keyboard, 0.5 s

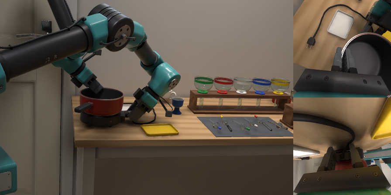R -16 472 1357, -61 78 -11, 17 -1 -99, 37. L -158 393 1408, 63 70 32, 45 0 -89, 7. Camera 500, 2 28 96, 100 -8 0

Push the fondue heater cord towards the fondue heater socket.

R> d1 r3 x10 L> x7
